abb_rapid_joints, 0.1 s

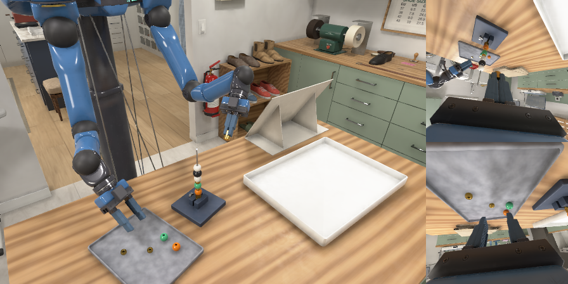R joints 25 12 96 26 -73 -37, 613 -359 86, 66 15 -73, -22 98 0, 42. L joints -4 33 90 43 -96 -50, 653 26 242, 27 -69 -67, 93 36 0, 5. Torso joints 733. Base. Camera 1186 -654 730, -57 64 -52, 75 66 0
T_ROB_R: MoveAbsJ [24.6,11.8,95.7,25.7,-72.9,-37.2], vmax, fine, tool0;
T_ROB_R: g_MoveTo 42.2;
T_ROB_L: MoveAbsJ [-3.9,32.7,90.0,42.6,-95.6,-50.1], vmax, fine, tool0;
T_ROB_L: g_MoveTo 4.9;
Set_torso [732.9];
Set_base [0.0,0.0,0.0];

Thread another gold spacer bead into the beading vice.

T_ROB_R: MoveAbsJ [29.3,14.3,89.0,28.8,-71.0,-43.6], vmax, fine, tool0;
T_ROB_L: MoveAbsJ [-3.9,32.6,90.1,42.6,-95.7,-50.0], vmax, fine, tool0;
T_ROB_L: g_MoveTo 0.0;
Set_base [0.1,0.0,0.0];
